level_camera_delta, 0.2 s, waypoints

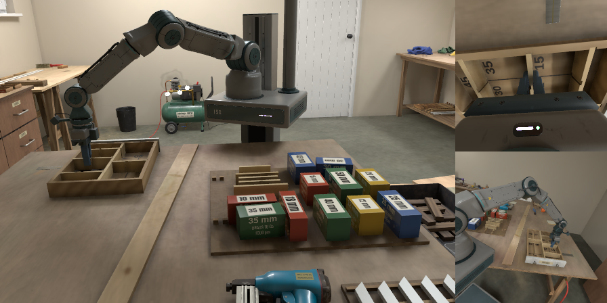R -486 447 1195, -1 100 0, -5 0 100, 8. Base. Camera 485, -1 34 94, 100 3 0

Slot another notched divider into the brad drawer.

R500503500501500499511 B500500500
